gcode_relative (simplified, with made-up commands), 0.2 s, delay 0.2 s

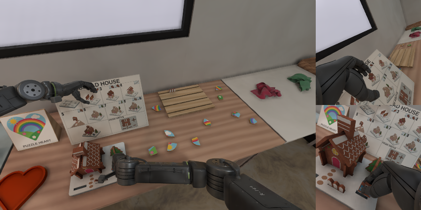R 325 220 72, -17 31 -94, 93 37 -5, 3, tips 13 30 105, 19 45 106, 4 45 105, -10 45 102, -23 40 92. L 541 343 300, 22 -38 -90, -91 25 -32, 45, tips 12 -10 104, 18 -68 106, 4 -68 105, -10 -69 102, -23 -70 92. Base. Camera 133 11 703, 69 6 -72, 9 -100 0

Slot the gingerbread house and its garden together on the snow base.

T1 G91 G1 X0.0 Y0.0 Z0.0 A0.0 B0.0 C0.0 S0.0
T2 G91 G1 X0.1 Y-0.3 Z0.1
